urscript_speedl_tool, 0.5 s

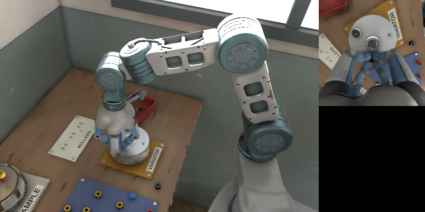R -87 678 545, 0 100 0, 1 0 -100, 12, tips 0 -16 156, 15 0 156, 0 15 157, -16 0 157. Camera 764, 4 69 72, 100 -5 0

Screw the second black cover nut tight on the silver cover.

speedl(in_tool([0.000, 0.000, 0.001, 0.00, -0.01, 1.96]), a=5)
rq_move(255)
set_thumb([0.000, 0.006, -0.004])
set_index([-0.011, 0.000, -0.007])
set_middle([0.000, -0.011, -0.007])
set_ring([0.010, 0.000, -0.006])
